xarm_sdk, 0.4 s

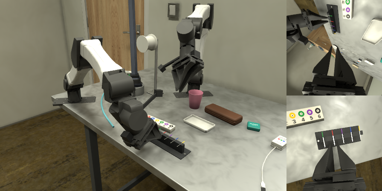R 460 34 39, -11 53 -84, 77 58 26, 14. L 356 128 161, 71 -17 -68, -22 87 -44, 14. Camera 1060 -93 453, -91 12 -40, 13 99 0
right.set_servo_cartesian([460.4, 34.0, 39.5, 162.7, -28.1, 134.9])
right.set_gripper_position(156)
left.set_servo_cartesian([356.4, 128.0, 160.6, -147.0, 35.4, -145.2])
left.set_gripper_position(154)

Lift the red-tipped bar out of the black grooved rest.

right.set_servo_cartesian([460.7, 35.3, 40.2, 162.3, -28.3, 135.1])
right.set_gripper_position(0)
